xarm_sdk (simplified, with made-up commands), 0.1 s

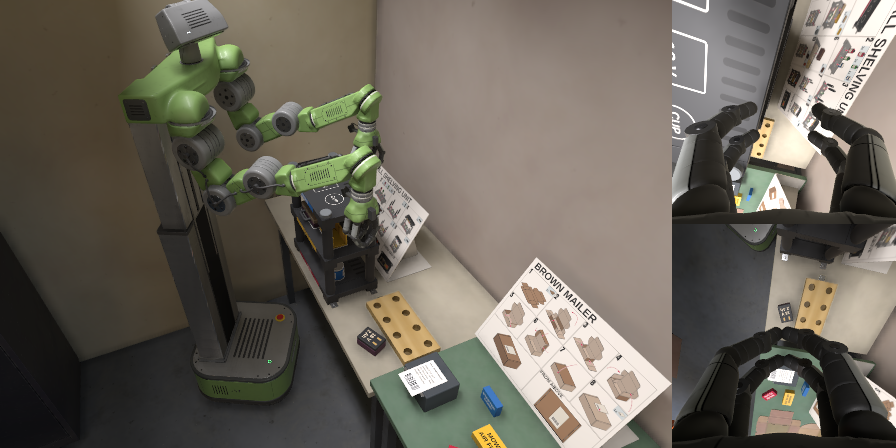R 561 -323 1158, 0 0 -100, 76 65 0, 0, tips 18 -8 146, 18 5 146, -18 6 146, -18 -7 145. L 561 73 1161, 0 0 -100, 71 71 0, 60, tips 19 38 147, 18 -38 147, -18 -38 147, -18 38 147. Base. Camera 604 -1341 2022, -9 78 -62, 100 9 -3
right.set_servo_cartesian([560.8, -322.7, 1158.5, -179.8, -0.2, 130.5])
right.set_gripper_position(0)
right.move_thumb(18.3, -8.2, 145.9)
right.move_index(18.4, 4.8, 145.8)
right.move_middle(-18.4, 5.7, 145.6)
right.move_ring(-18.4, -7.4, 145.5)
left.set_servo_cartesian([560.6, 72.5, 1160.9, -180.0, 0.0, 134.9])
left.set_gripper_position(405)
left.move_thumb(18.6, 38.2, 147.0)
left.move_index(18.4, -37.9, 146.6)
left.move_middle(-18.4, -37.7, 146.7)
left.move_ring(-18.4, 38.0, 146.6)
base.move(0.0, 0.0, 0.0)

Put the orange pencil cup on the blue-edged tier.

right.set_servo_cartesian([558.8, -323.7, 1159.4, -179.9, -0.2, 130.5])
right.move_thumb(18.3, -6.0, 145.0)
right.move_index(18.4, 0.7, 144.7)
right.move_middle(-18.4, 2.5, 144.2)
right.move_ring(-18.4, -4.2, 144.2)
left.set_servo_cartesian([558.5, 71.5, 1161.9, -180.1, 0.0, 134.8])
left.set_gripper_position(407)
left.move_thumb(18.6, 38.4, 147.0)
left.move_index(18.4, -38.2, 146.7)
left.move_middle(-18.4, -38.0, 146.7)
left.move_ring(-18.4, 38.3, 146.6)
base.move(41.6, 33.0, 0.0)
